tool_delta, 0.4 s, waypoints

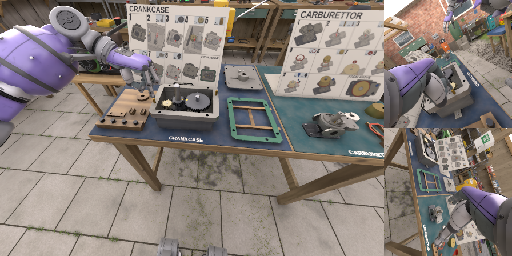R 413 111 109, 35 91 23, -54 0 84, 96, tips 15 -12 123, 21 106 124, 4 106 125, -13 107 122. L -123 241 333, 32 94 -12, -94 33 8, 0, tips 21 -44 81, 17 -47 124, 6 -43 75, -10 -40 66. Base. Camera 353, 0 77 63, 100 0 0

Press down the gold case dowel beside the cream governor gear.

R500500500t500500500 L500502505500500500501t500500500i500499500m500500501r500500500
